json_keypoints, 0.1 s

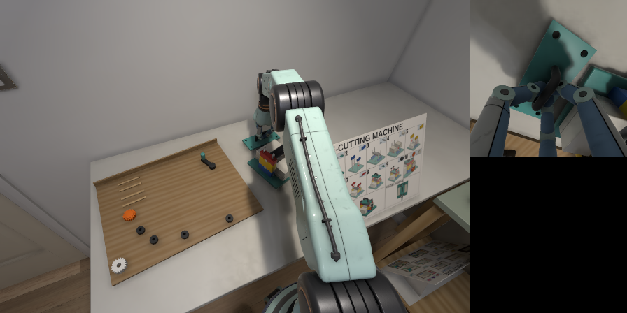R 529 -393 40, -1 0 -100, -99 16 1, 0, tips 0 -11 144, 6 0 144, -5 0 145. Base. Head -39 48. Camera 34 160 722, 52 -42 -74, -63 -78 0
{"arm": {"points": [530.6, -392.8, 160.2, 539.2, -394.2, 40.1, 519.4, -391.0, 40.3], "thumb": [0.0, -11.3, 143.9], "index": [5.7, 0.2, 144.3], "middle": [-4.8, 0.2, 144.7]}, "base": [0.0, 0.0, 0.000], "head": [-0.680, 0.838]}

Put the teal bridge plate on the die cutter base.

{"arm": {"points": [530.5, -392.8, 165.1, 541.3, -394.5, 45.0, 517.2, -390.6, 45.2], "thumb": [0.0, -1.0, 138.5], "index": [-12.3, -7.7, 131.6], "middle": [13.3, -7.6, 131.7]}, "base": [-0.2, 0.0, 0.000], "head": [-0.678, 0.838]}
